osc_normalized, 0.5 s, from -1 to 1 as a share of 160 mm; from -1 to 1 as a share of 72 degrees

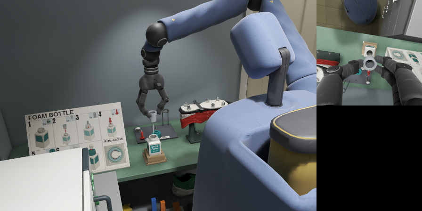R 602 154 250, 0 2 -100, 1 100 2, 27, tips 0 -26 176, 15 23 178, -15 24 178. Base. Camera -471 489 780, 86 -29 -41, -34 -94 -5

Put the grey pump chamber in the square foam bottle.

[0.004, 0.012, -0.146, 0.000, 0.000, 0.000, 0.84, 0.000, 0.000, 0.000, 0.000, 0.000, 0.000, 0.000, 0.000, 0.000, 0.000, 0.000, 0.000]
